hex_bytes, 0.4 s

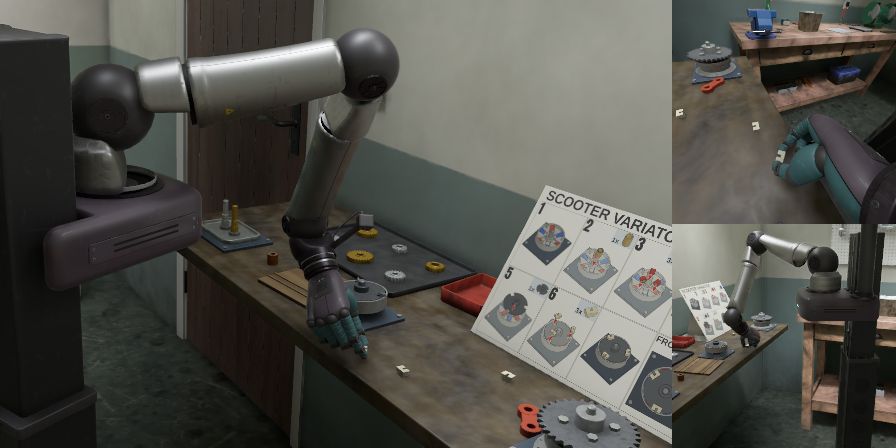R 83 606 1140, 53 85 -6, -12 0 -99, 6, tips 15 31 124, 16 61 125, 6 44 70, -10 40 62, -21 39 56. Base. Camera 624, 2 33 94, 100 -7 0

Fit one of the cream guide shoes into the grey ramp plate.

96D71E5DE76A8048CFFFF8008008008008008008018037D38038097D47F780E7DD800800800
